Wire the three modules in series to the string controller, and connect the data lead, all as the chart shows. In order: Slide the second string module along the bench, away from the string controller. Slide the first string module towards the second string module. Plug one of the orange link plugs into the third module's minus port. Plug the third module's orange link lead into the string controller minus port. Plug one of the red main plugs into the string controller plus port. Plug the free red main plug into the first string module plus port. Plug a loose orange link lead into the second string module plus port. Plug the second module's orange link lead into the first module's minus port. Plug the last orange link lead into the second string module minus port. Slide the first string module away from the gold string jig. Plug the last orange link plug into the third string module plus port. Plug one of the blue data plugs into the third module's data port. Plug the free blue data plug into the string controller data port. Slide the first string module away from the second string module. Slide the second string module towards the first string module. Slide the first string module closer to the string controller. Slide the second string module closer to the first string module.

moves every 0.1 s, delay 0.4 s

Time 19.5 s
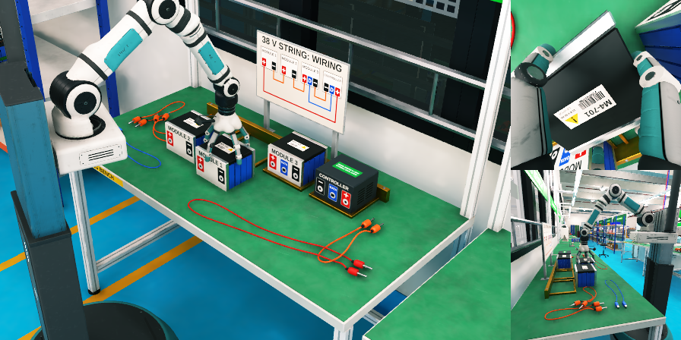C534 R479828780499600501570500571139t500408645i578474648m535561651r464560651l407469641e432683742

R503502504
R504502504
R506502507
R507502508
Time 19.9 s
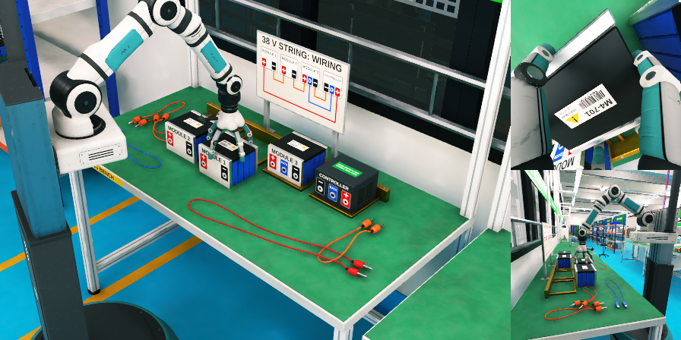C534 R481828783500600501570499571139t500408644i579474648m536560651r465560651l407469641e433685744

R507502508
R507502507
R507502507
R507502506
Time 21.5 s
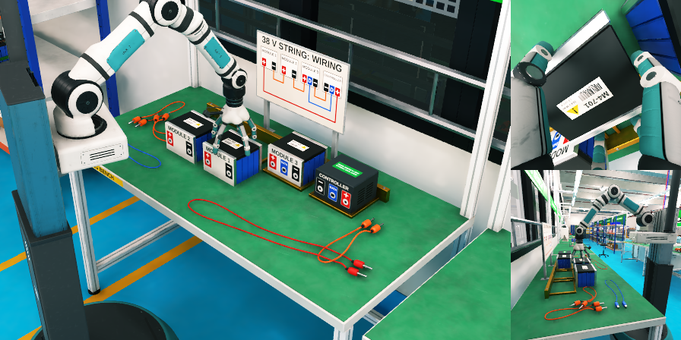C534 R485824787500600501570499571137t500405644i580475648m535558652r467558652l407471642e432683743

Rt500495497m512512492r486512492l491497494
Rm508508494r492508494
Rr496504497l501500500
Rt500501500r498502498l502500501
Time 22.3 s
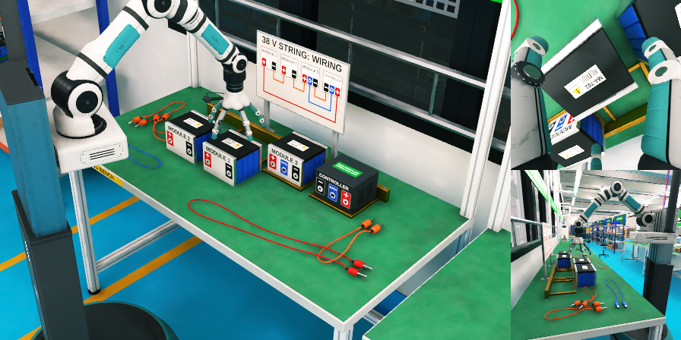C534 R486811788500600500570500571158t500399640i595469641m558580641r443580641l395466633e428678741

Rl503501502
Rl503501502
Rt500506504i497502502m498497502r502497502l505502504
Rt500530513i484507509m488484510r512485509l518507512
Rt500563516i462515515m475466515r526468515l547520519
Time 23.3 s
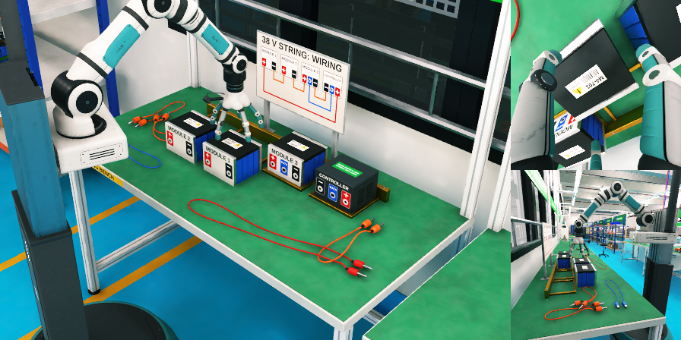C534 R486811788500600500570500571146t500427653i582474648m549568649r450569648l414474647e428678741

Rt500497502i486503490m495494492r504493492l508501492
Rt500488509i492499476m495493475r503492477l511499475
Rt500484511i494498460m497495459r501495459l508496459
Rt500482510i506495462m504504461r497501463l497494460
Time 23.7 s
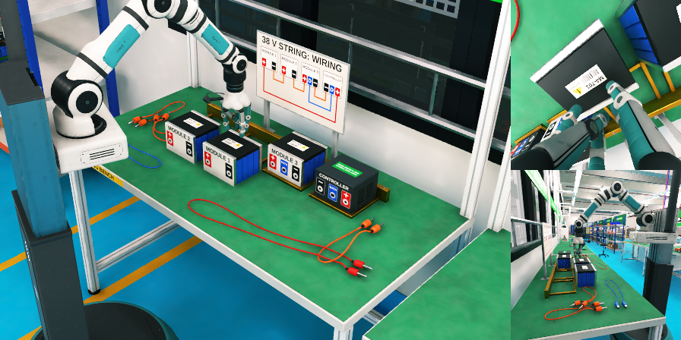C534 R486811788500600500570500571042t500522633i532494656m518526656r483527657l466496656e428678741

Rt500483510m503506473r497505475l494495477
Rt500491505m502505490r498504490l494497493
Rt500496502i504498497m502503497r497504497l496499497
Rm501501498r499502496
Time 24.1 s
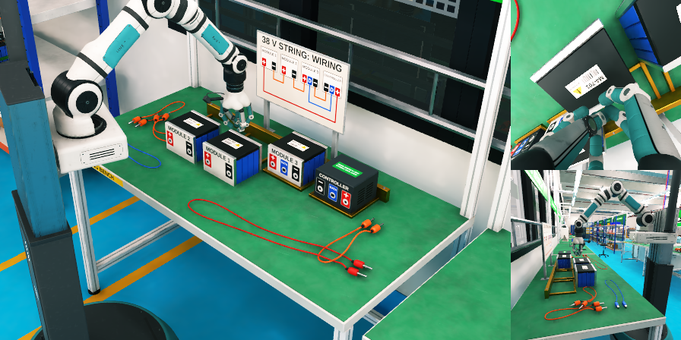C534 R486811788500600500570500571023t500517637i517496634m513516636r487516637l482497634e428678741

R499493499l499500497
R499482499
R499468499
R499456499
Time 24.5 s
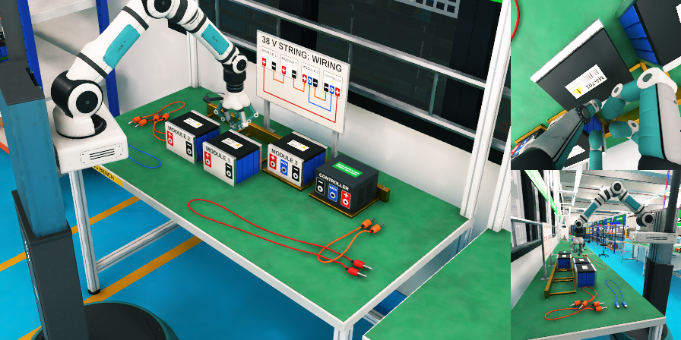C534 R486811788500600500570500571019t500501646i525492609m515521610r485521612l476492611e428678741

R499447499
R499443499
R500444499
R500448500
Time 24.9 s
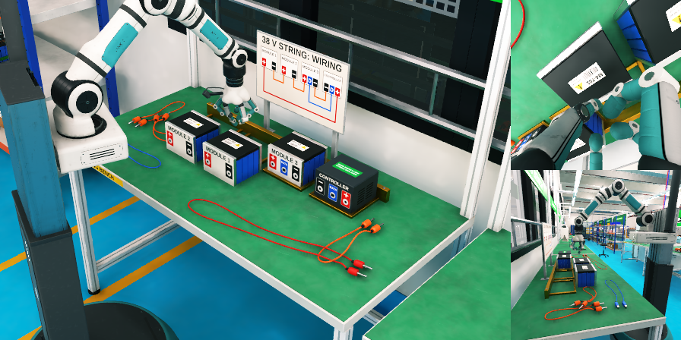C534 R486804788501600500570500571020t500500646i526491609m516522608r484522608l474492608e426674739

R500457500
R499469499
R499481498
hold
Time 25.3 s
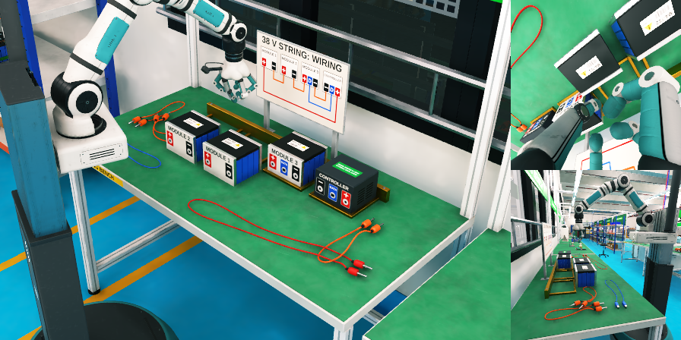C534 R485780788501600500570499571020t500500646i526491609m516522608r484522608l474492608e418665733

hold
R500500499
hold
B502497504
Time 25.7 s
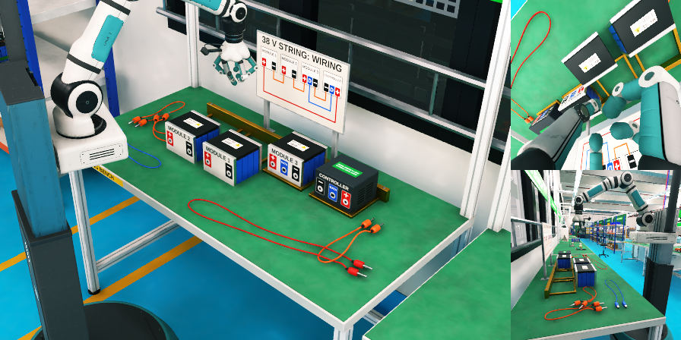C534 R485766788501600500570500571020t500500646i526491609m516522608r484522608l474492608e413661729

B507488516
B515475532
B523463547
B529456557
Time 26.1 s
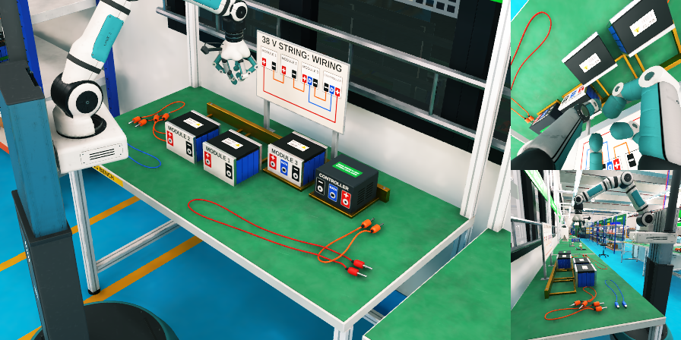C534 R486766789500600500570500571020t500500646i526491609m516522608r484522608l474492608e414661729

B532453562
B531453562
B528458557
B522466547
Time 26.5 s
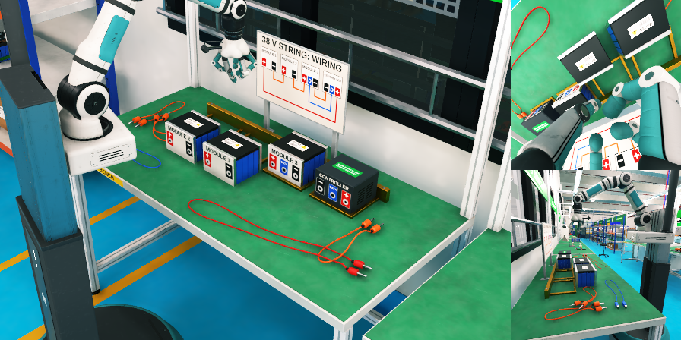C534 R485766792501600500565500576020t500500646i526491609m516522608r484522608l474492608e420661728

B515477532
B507489515
hold
hold
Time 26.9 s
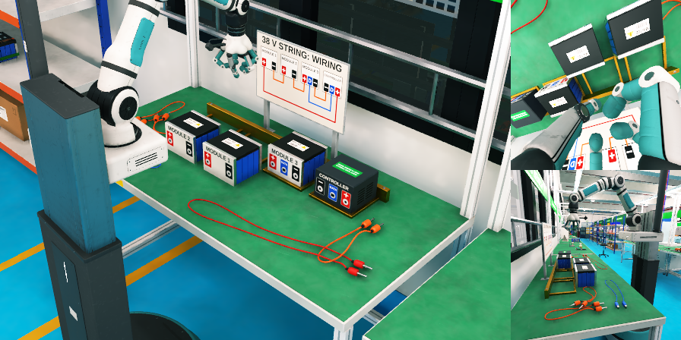C534 R487766803500600500548500588020t500500646i526491609m516522608r484522608l474492608e433661727

hold
hold
hold
hold
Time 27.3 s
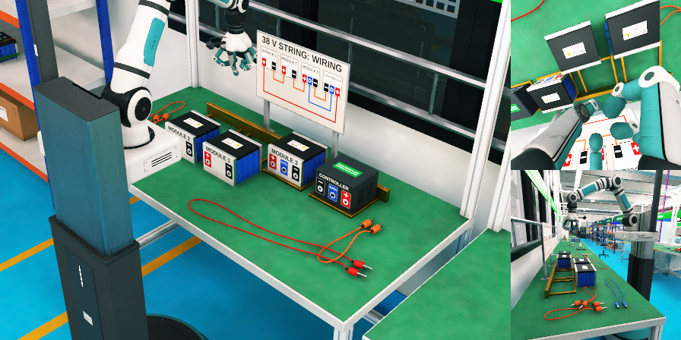C534 R486766806500600500543500590020t500500646i526491609m516522608r484522608l474492608e437661727

hold
hold
R500500498
R500504498e501505501
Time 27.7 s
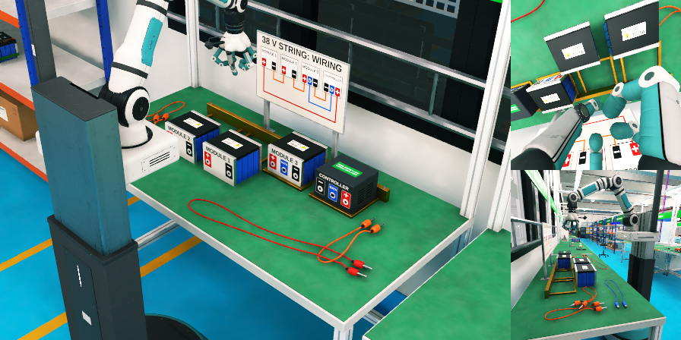C534 R486766806500600500543500590020t500500646i526491609m516522608r484522608l474492608e437661727

R500509498e501511501
R500515499e500517501
R500519499e501521501
R500524498e501523502
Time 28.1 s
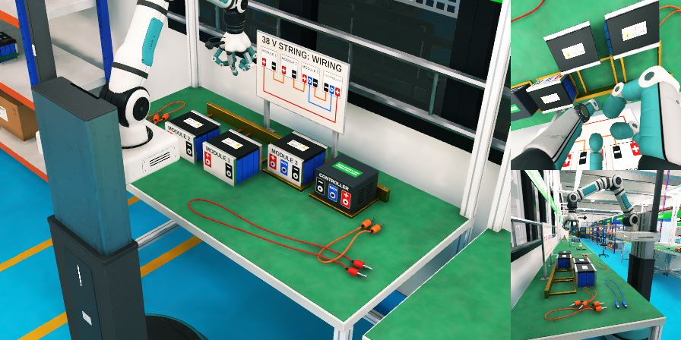C534 R486766806500600500543500590020t500500646i526491609m516522608r484522608l474492608e437661727

R500524498e501522501
R500520498e501521501
R500518498e500520501
R500519498e500520501
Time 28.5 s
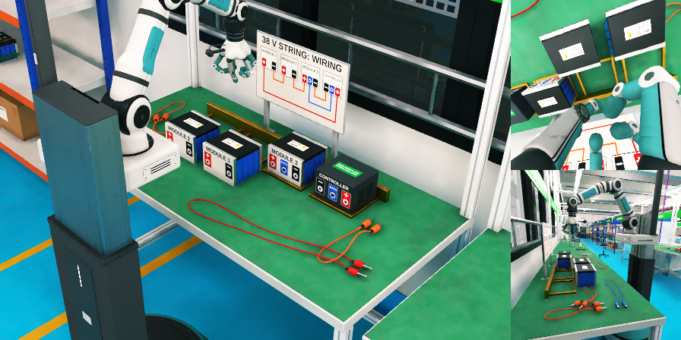C534 R486774806500600500543500590020t500500646i526491609m516522608r484522608l474492608e437667727

R500518499e500521501
R500518499e500521501
R500519499e500521501
R500520498e501521501
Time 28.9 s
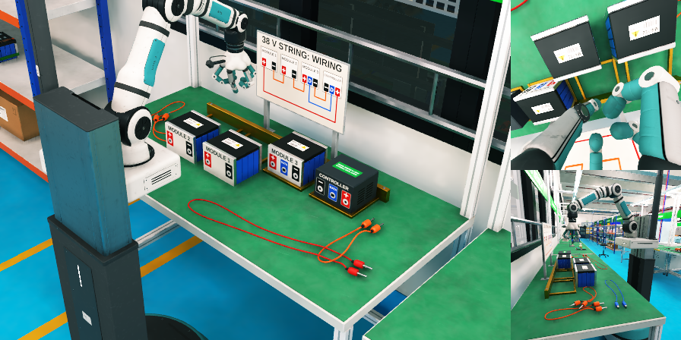C534 R486784806500600500543500590020t500500646i526491609m516522608r484522608l474492608e437676727

R500519498e500521501
R500518498e500521500
R500519499e500521500
R500520499e501521501
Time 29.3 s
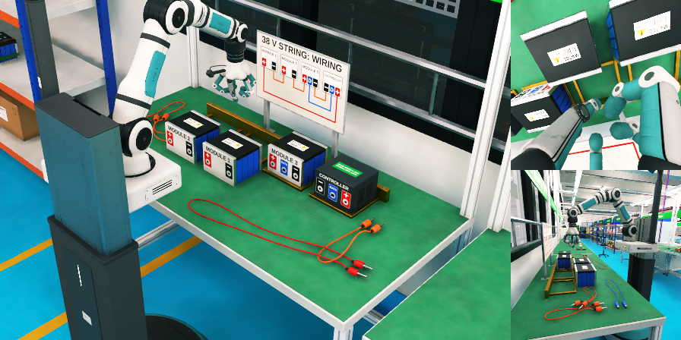C534 R486793806500600500543500590020t500500646i526491609m516522608r484522608l474492608e438685727

R500519499e501521501
R500518498e500521500
R500515498e499520499
R500510498e499516499
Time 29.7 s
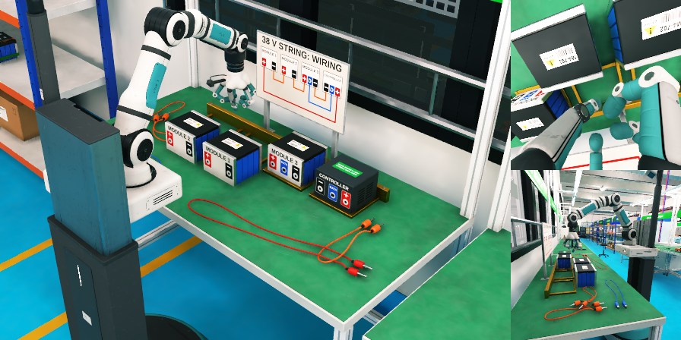C534 R486802806500600500543500590020t500500646i526491609m516522608r484522608l474492608e437694727

R500504499e500509500
hold
hold
hold
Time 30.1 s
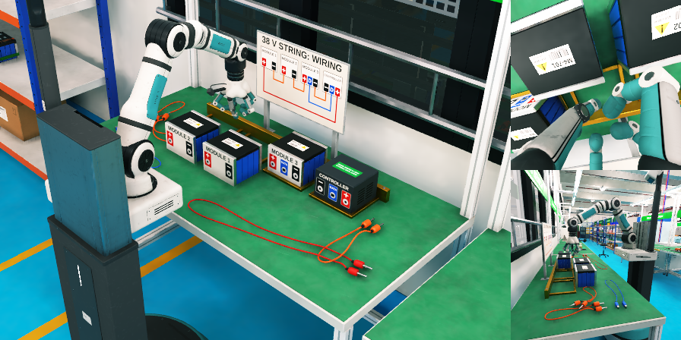C534 R486810806500600500543500590020t500500646i526491609m516522608r484522608l474492608e437703727

hold
Rt500495502m497496502r503496502
Rt500490503
Rt500490503
Rt500490503m499499503r501498503
Rt500490502m500500503r500500503
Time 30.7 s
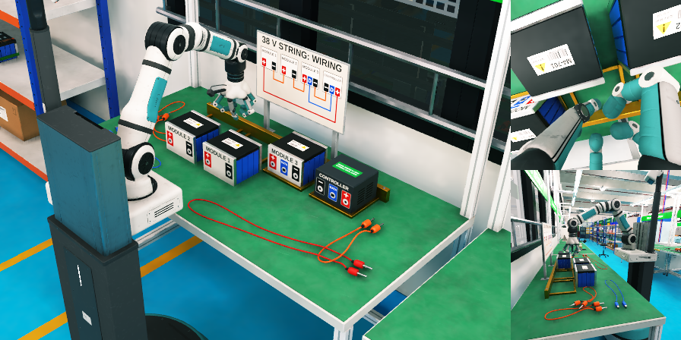C534 R486810806500600500543500590020t500500646i526491609m516522608r484522608l474492608e437705727

Rt500490502m500500503r500500504
Rt500490502m500500503r499501504
Rt500490502m500500503r499501504
Rt500490501m500501504r499501504
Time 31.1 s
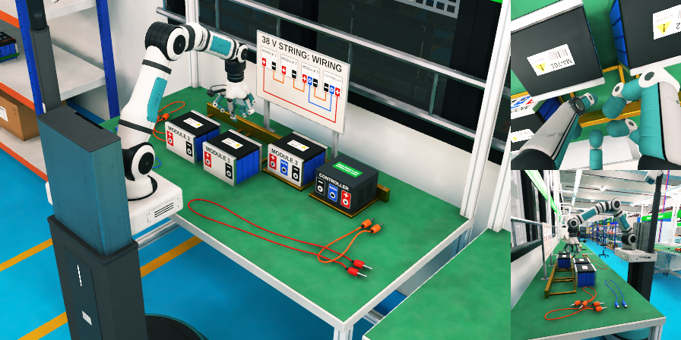C534 R486811806500600500543500590021t500490650i526491609m513518610r487518611l474492608e437705727

Rt500490501m500501504r499501504
Rt500490501m501501504r499501504
Rt500490500m501501504r499501504
R502499497500501500500t500490500m501501504r499501504
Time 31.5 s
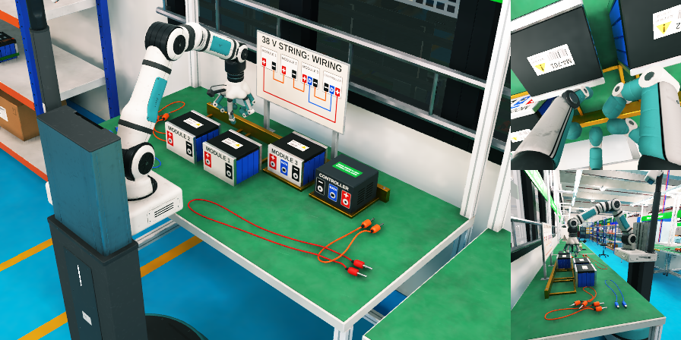C534 R486811806500600500543500590030t500478652i526491609m513518614r486519616l474492608e437705727

R509501488500505501500t500490499m501501504r499501503
R519503478501510501500t500490499m501501504r499501503
R530504466502516502500t500490499m501501504r499501503
R539505457502521503500t500494499m501501503r499501503
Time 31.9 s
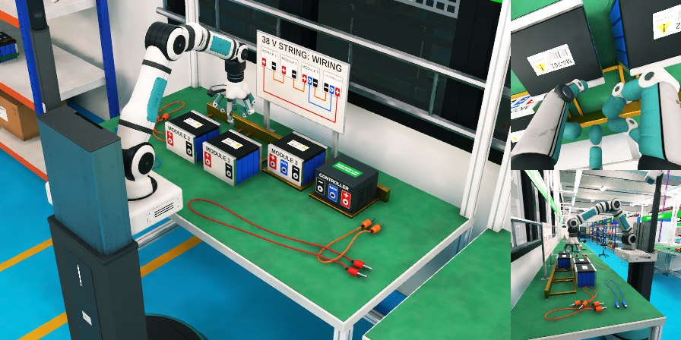C534 R486811806500600500543500590040t500465653i526491609m514520619r485520621l474492608e437705727

R543506452502524503500t500499499m501502503r499502503
R543507451501525503500t500502499m501502503r499502503
R543507451501525503500t500503498m501502503r499502503
R544508451502524503500t500503498m501502503r499502503
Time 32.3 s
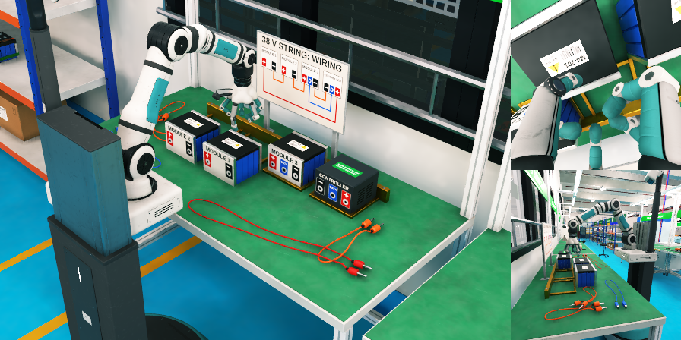C534 R494812798499600501556500583050t500453652i526491609m515521624r484521624l474492608e440704723

R544507451502524503500t500503498m501502503r499501503
R544507451502524502500t500504498m501502503r499501503
R544507451503525501500t500505498m502502503r499502503
R543507451503525501500t500505498m502502503r499502503
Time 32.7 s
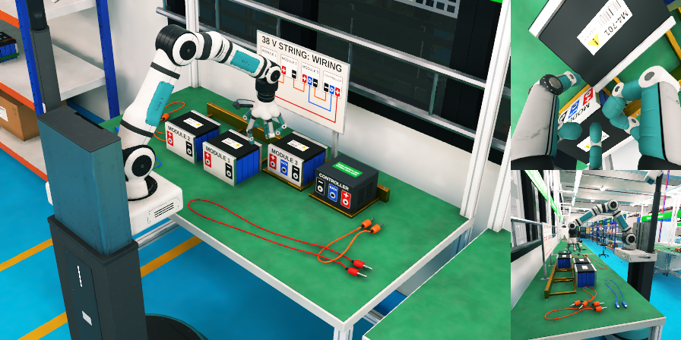C534 R512815777495600505582502557053t500453651i526491609m516523628r483523628l474492608e448704715

R543507451503524501500t500505498m502502503r499502503
R543507451503524501500t500504498m501502503r498502503
R543507452503524501500t500504497m501502503r498502503
R542507452503524500500t500503498m501502503r498502503
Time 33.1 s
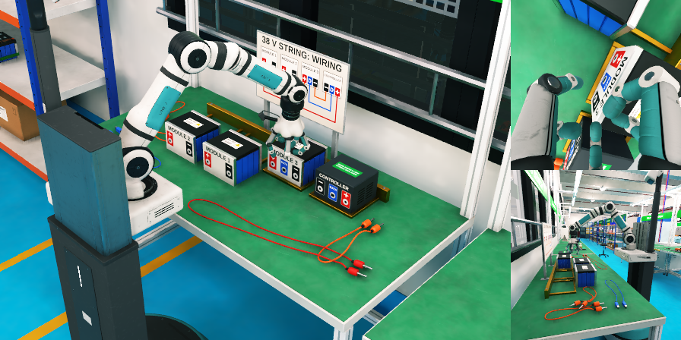C534 R529818759493599511596504528053t500457649i526491609m517525631r482525631l474492608e457706708

R542507452503525499500m502502503r498502503
R542507451503525499500m502502503r499502503
R542507452503524499500m502502503r499502503
R542508452503524498500r498503503
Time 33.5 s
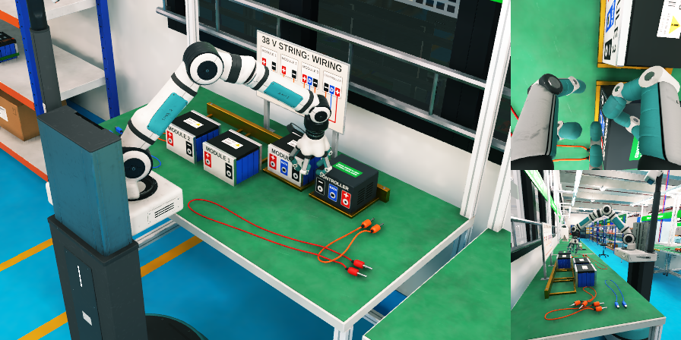C534 R551822735497598518599506487054t500463646i526491609m520528635r480527635l474492608e467711700

R541508454503524498500m502505503r498503503
R538506458503522499500t500499500m502504503r498503503
R528504468502517499500t500498501r498503502
R518502478501511499500t500496502m502503502r498503502
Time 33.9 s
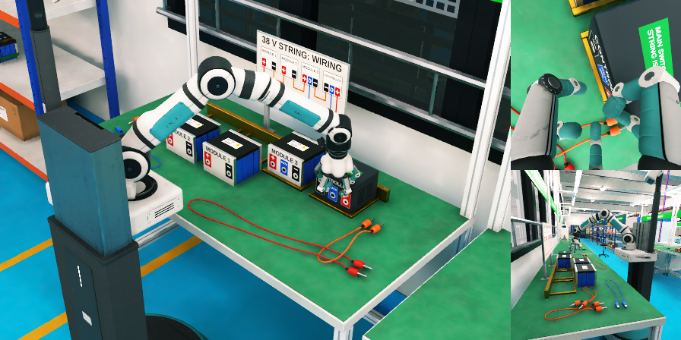C534 R567825716504597523589507455055t500465644i526491609m521528637r478530639l474492608e476719690

R508499490501505499500m502503502r498503502
R502499498500502499500m502503502r498503502
Rm502502502r498503502
Rm502502502r498503502
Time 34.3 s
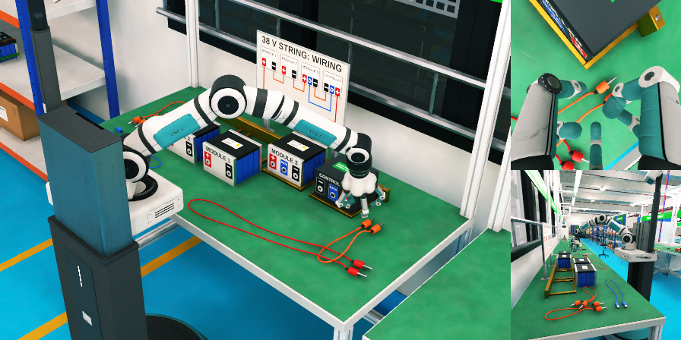C534 R585828697513596524569509429062t500465644i526491609m523533641r476533642l474492608e484728683

Rm502502502r498503502
Rm502502502
R498498501m502502502
R497498502
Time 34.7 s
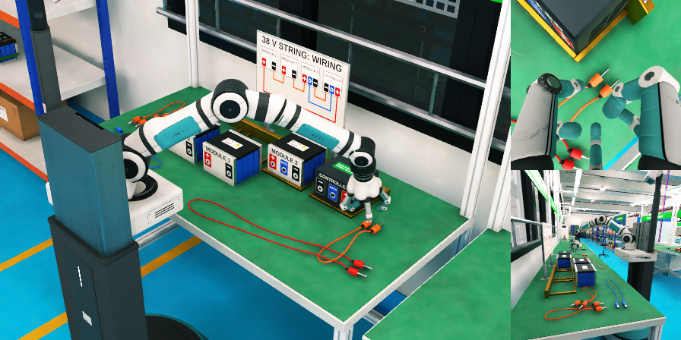C534 R589829693515596524564509423070t500461646i526491609m526536644r473537645l474492608e485730681

hold
hold
hold
Rt500510501i496502502m496494501r504494501
Rm497496502r503496502
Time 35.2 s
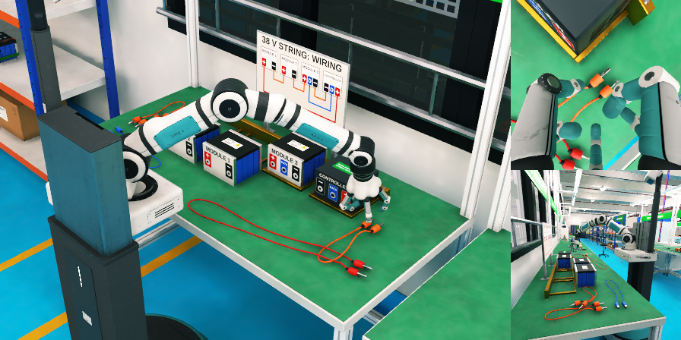C534 R589829693515596524564509423075t500461646i526491609m529539647r471540647l474492608e485729682

Rt500511500i496502502m497496502r503496502
Ri495501502m496495501r504495501
Ri495501501m495493500r505493500
Ri495501501m494493499r505493499
Ri495502501m494493499r505493499
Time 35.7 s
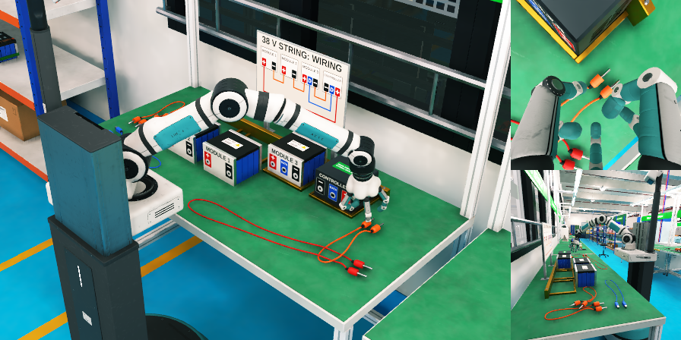C534 R588829694515596524564509423066t500468647i523492610m527536648r473537648l474492608e485729682

Ri495502501m494493498r505493499
Ri495502501m495493498r505493499
Ri495502501
Ri495502501
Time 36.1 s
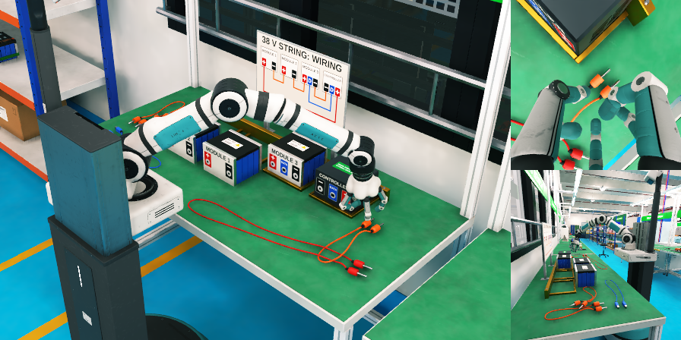C534 R588829694515596524564509423054t500473647i519494612m523531649r477532649l474492608e485729682

Ri495502501
Ri495501500
Ri495501500m500499500
Ri495501500
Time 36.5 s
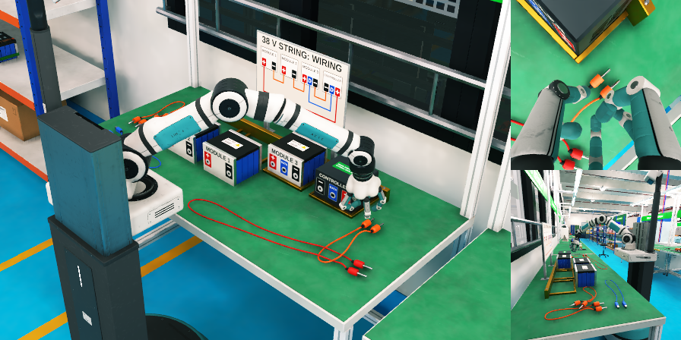C534 R588829694515596524564509423040t500474647i513496614m516523647r483523647l474492608e485729682

Ri495502500
Ri495502500
Ri495502500
Ri495502499
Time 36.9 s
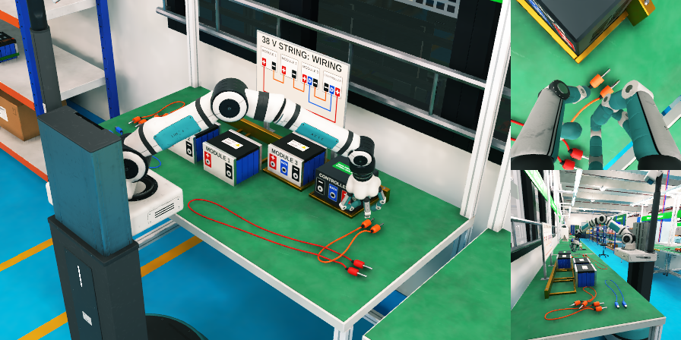C534 R588829694515596524564509423038t500474647i507497614m516522646r484522647l474492608e485729682

Ri495502498
Ri495502497
R499500500i493502494
R501510503501498500500i493502493
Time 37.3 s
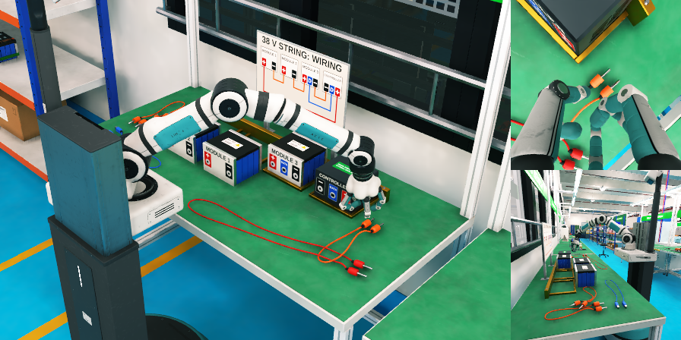C534 R588829694515596524564509423038t500474647i502499615m516521646r484522647l474492608e485729682

R503520506502497501500i493502493
R504527508502497501500i493502493
R504527508501497501500i493502493
R503524507i494502492
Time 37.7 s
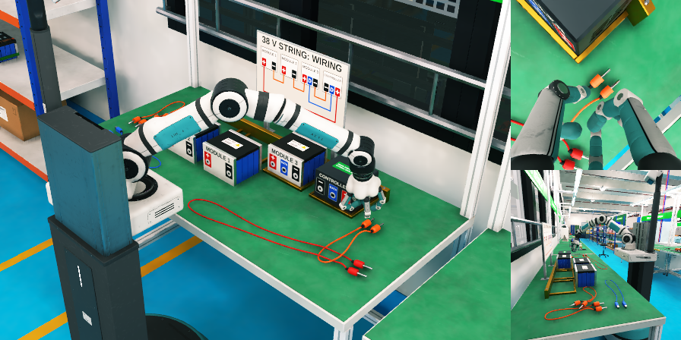C534 R589829694515596524564509423038t500474647i496502612m516521646r484522647l474492608e485729682

R502519506i494502492
R501516505i494502491
R500514504
R500508503
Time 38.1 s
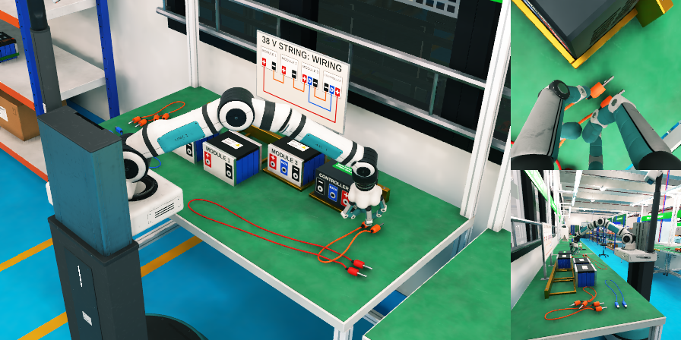C534 R591840697512596527567512427038t500474647i488504604m516521646r484522647l474492608e490738682

hold
hold
Rr499502501
Rt500510500m495494501
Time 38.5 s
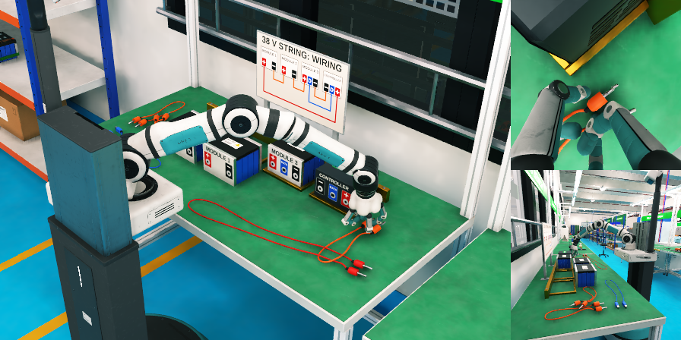C534 R592848699512596527567512427037t500474647i481506595m516521646r484522647l474492608e492743683

Rt500516498m493491498r499501501
Rt500517496m492490496r505494500
Rt500520492m491488493
Rt500521489m491487491
